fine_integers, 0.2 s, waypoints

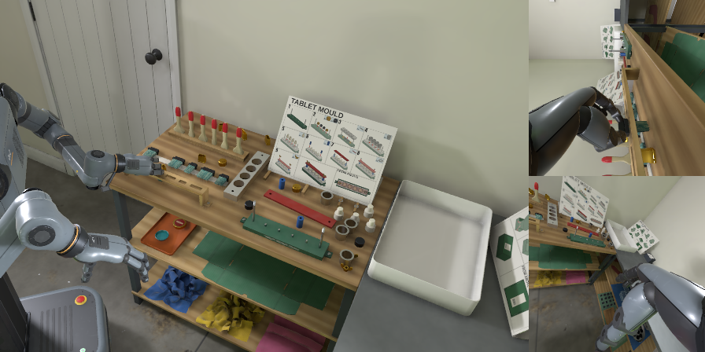R 355 -492 336, 0 0 -100, 100 0 0, 96, tips 17 -13 122, 29 106 123, 6 107 125, -18 107 121. L 521 137 82, 61 55 -57, -77 58 -26, 5, tips 16 -32 124, 25 -61 124, 6 -45 64, -14 -43 57. Base. Camera 414 -1166 1161, 28 71 -65, 95 -32 7
35510,-49185,33618,-22211,-22209,-2,9600,1684,-1270,12194,2906,10597,12349,560,10700,12461,-1797,10680,12108,52074,13694,8232,-11095,18861,2308,512,1618,-3163,12367,2479,-6122,12444,560,-4527,6374,-1353,-4264,5667,0,0,0

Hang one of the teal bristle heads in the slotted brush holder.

35510,-49197,33609,-22212,-22210,-2,9600,1682,-1266,12195,2905,10593,12351,560,10697,12462,-1797,10676,12109,52052,13770,8031,-11097,18869,2300,0,2046,-4768,11911,2383,-4667,11880,560,-4504,6444,-1332,-4182,5713,-1,0,3
